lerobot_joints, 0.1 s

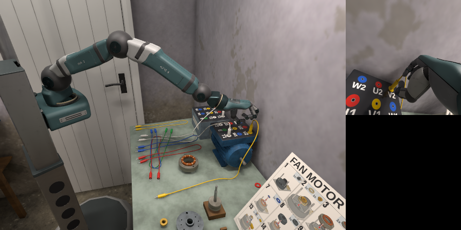R joints 51 60 67 -12 2, 589 -622 211, 32 -35 -88, 54 -70 47, 7, tips 17 31 107, 18 63 108, 6 43 74. Torso joints 754. Base. Camera -112 -967 657, 56 67 -49, 75 -66 -3
{"j1.pos": 50.7, "j2.pos": 60.1, "j3.pos": 66.9, "j4.pos": -12.0, "j5.pos": 2.2, "grip.pos": 7, "thumb_x.pos": 17.5, "thumb_y.pos": 31.0, "thumb_z.pos": 106.8, "index_x.pos": 17.7, "index_y.pos": 63.3, "index_z.pos": 108.0, "middle_x.pos": 6.1, "middle_y.pos": 43.1, "middle_z.pos": 73.8, "t1.pos": 754.3, "forward.pos": 0.0, "left.pos": 0.0, "turn_left.pos": 0.0}

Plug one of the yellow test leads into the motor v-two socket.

{"j1.pos": 51.1, "j2.pos": 60.3, "j3.pos": 66.4, "j4.pos": -10.8, "j5.pos": 11.2, "grip.pos": 7, "thumb_x.pos": 17.1, "thumb_y.pos": 31.5, "thumb_z.pos": 106.6, "index_x.pos": 17.6, "index_y.pos": 63.1, "index_z.pos": 107.6, "middle_x.pos": 6.0, "middle_y.pos": 43.2, "middle_z.pos": 74.0, "t1.pos": 754.3, "forward.pos": 0.1, "left.pos": 0.0, "turn_left.pos": 0.0}
